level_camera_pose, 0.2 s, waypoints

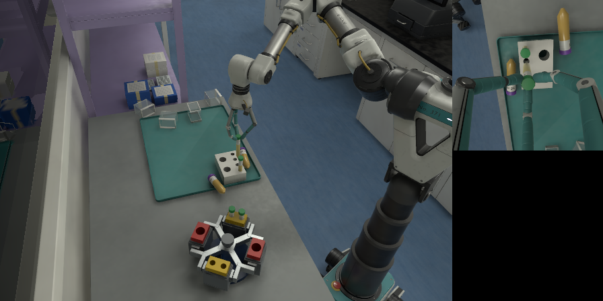R 54 850 1040, -1 100 0, -96 -1 28, 16, tips 0 -14 199, 13 7 199, -12 7 199. Base. Camera 1054, 1 66 75, 100 -1 0
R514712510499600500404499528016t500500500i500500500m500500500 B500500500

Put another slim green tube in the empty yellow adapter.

R513699504500600499404500528001t500510497i487493494m513492495
